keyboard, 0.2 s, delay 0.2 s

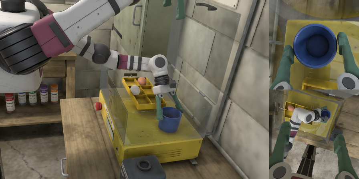R 150 153 905, 16 96 22, 31 16 -94, 100. L 210 557 887, 33 82 -47, -82 0 -58, 100. Camera 737, 5 46 88, 99 -12 0

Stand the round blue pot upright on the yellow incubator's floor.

L> a4 r31 k1
